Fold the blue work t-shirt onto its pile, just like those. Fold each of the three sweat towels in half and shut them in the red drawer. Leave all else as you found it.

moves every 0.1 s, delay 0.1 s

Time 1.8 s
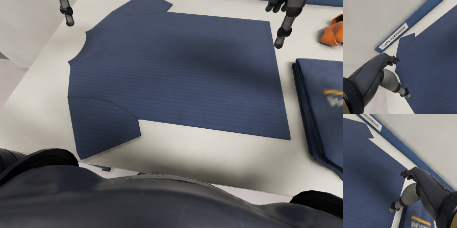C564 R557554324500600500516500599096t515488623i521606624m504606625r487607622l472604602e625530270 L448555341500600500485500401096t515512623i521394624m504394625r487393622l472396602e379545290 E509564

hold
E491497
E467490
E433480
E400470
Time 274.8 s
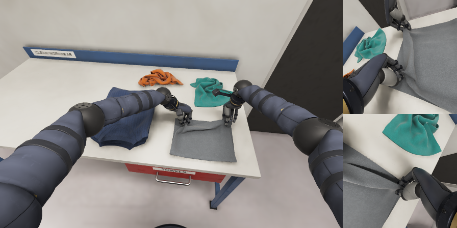C549 R571659368494588453511548587000t512537625i521551626m504550626r487547622l472549609e589581295 L518661369502599485413494450000t516457623i522441626m504444625r488450622l473447610e446585312 E506549

R500501501 L499502511500504499500
R501501501 L499503511500503499500
L499503510500503499500
L499502507
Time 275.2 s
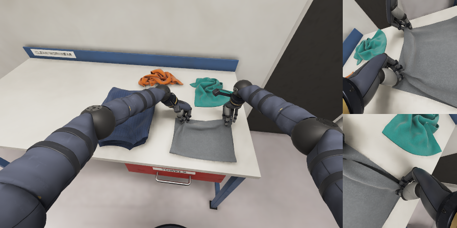C549 R571660369494588453511548587000t512537625i521551626m504551626r487547622l472549609e588582296 L517662374503599484411495455000t516457623i522441626m504444625r488450622l473447610e455587310 E506549

R500501500 L499501504500501500500
hold
R500500500 L500500501
hold
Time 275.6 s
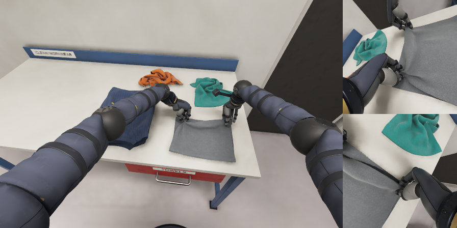C549 R571660369494588453511548587000t512537625i521551626m504551626r487547622l472549609e587582296 L517662375503599484410495457000t516457623i522441626m504444625r488450622l473447610e459586310 E506549

hold
hold
hold
L499500499t501485494i498514495
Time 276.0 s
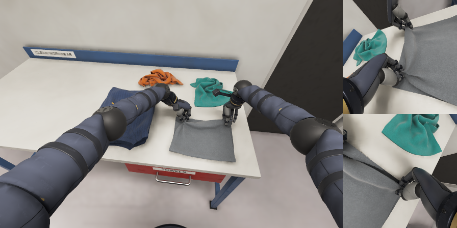C549 R571660369494588453511548587000t512537625i521551626m504551626r487547622l472549609e587582296 L517662376503599484410495457000t516457623i522441626m504444625r488450622l473447610e459586310 E506549

Rt506528488i498483493 Lt500494498i498509497m501502499r500496500l500497500
Rt505522492i499489495m500495497r500502500l500503500 L499500497t499504501i499503499m500499500r500493500l500495500
Rt503510497i499498499m500501499r500506500l500505500 L499500496t499509502i499500499m500496500r500492500l500494500
R500499501t503498500i500508500m500509500r500509500l500511500 L498500497t499510501i499498499m500494500r500492500l500495499
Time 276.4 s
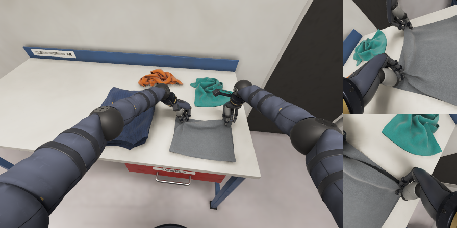C549 R571660369494588453511548587000t513537625i522551626m504551626r487549622l473551609e587582296 L517662374502599484410495457005t516462624i521441626m504443625r488444621l473443610e456587310 E506549

R500499502t503500500i499505500m500505500l500505500 L498500497t499508501i499498499m500495500r500495500l500494500
R500499502t503493500i499511499m500510500r500508500l500509500 L497500498t500506500i500495499m500494500r500494500l500493500
R501499502t501497500i500505500m500503500r500504500l500504500 L497500499t500503500i500497500m500497500l500494500
R501499502t500493500i500507500m500507500r500508500l500508500 L497500499t500505500i500494500m500495500r500494500l500493500
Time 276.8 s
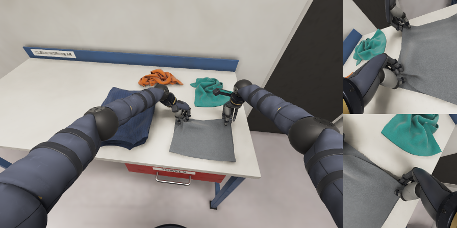C549 R571660370494588453511548587010t515535625i521560625m504560626r487558622l472560609e586582296 L516662374502599484410495457018t515470625i521438625m504437625r488437621l473436609e453587310 E506549

R500499503t500497500i500502500m500502500r500505500 L496500499t500503500i500496500
R500499503t500494500i500505500m500506500r500507500l500507500 L496500500t500506500i500494500m500494500r500494500l500493500
R501499504t500497500i500502500m500502500r500503500l500503500 L496500500t500503500i500497500m500497500r500497500l500497500
R502498505501501500500t500494500i500506500m500506500r500506500l500506500 L495499501t500506500i500495500m500494500r500494500l500494500
